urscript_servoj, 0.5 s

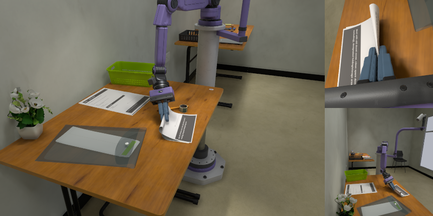R joints -53 29 85 89 124 44 25, 436 399 36, 19 71 -68, 86 -46 -24, 6. Camera 775 1186 526, -34 -82 -46, -92 39 0
servoj([-0.9210, 0.5066, 1.4898, 1.5577, 2.1679, 0.7710, 0.4409])
rq_move(238)

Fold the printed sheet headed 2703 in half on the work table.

servoj([-0.9231, 0.5080, 1.4936, 1.5569, 2.1763, 0.7800, 0.4308])
rq_move(243)
